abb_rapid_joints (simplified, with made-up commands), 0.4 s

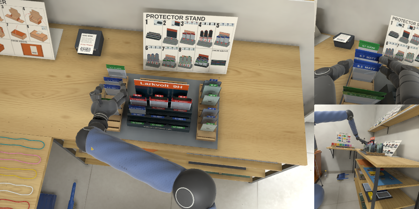R joints 115 -6 -125 77 -60 -33 -98, 1062 163 993, 90 -11 -42, -5 -99 14, 72, tips 0 -48 177, 15 44 178, -15 49 178. Torso joints 534. Base. Camera 518 -47 2200, 36 0 -93, 1 -100 0
MoveAbsJ [115.0,-5.7,-124.5,77.1,-59.5,-33.5,-98.3], v10, fine, tool0;
g_MoveTo 72.0;
Set_thumb [0.0,-48.1,176.9];
Set_index [15.2,43.9,178.0];
Set_middle [-15.2,48.8,178.4];
Set_torso [534.3];
Set_base [0.0,0.0,0.0];

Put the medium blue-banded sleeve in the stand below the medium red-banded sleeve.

MoveAbsJ [117.5,-4.9,-122.9,77.2,-60.6,-31.3,-99.5], v150, fine, tool0;
g_MoveTo 69.8;
Set_thumb [0.0,-46.6,176.7];
Set_index [15.2,45.5,178.1];
Set_middle [-15.2,44.8,178.5];
